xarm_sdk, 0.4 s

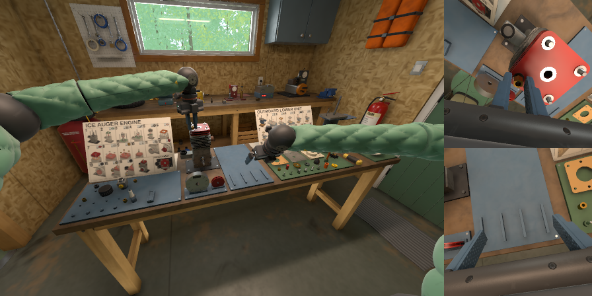R 647 -337 126, 57 0 -82, -1 -100 0, 106. L 826 -64 248, 0 0 -100, 40 -91 0, 21. Base. Camera 149 -28 517, 83 -22 -50, -26 -97 0
right.set_servo_cartesian([647.3, -336.9, 125.9, 179.9, -35.0, -0.3])
right.set_gripper_position(816)
left.set_servo_cartesian([826.1, -63.7, 248.3, -179.8, 0.2, 23.9])
left.set_gripper_position(163)
base.move(0.0, 0.0, 0.0)

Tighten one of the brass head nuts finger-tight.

right.set_servo_cartesian([647.5, -337.1, 125.7, 179.9, -35.0, -0.3])
left.set_servo_cartesian([826.1, -63.8, 248.8, -180.0, 0.0, 75.8])
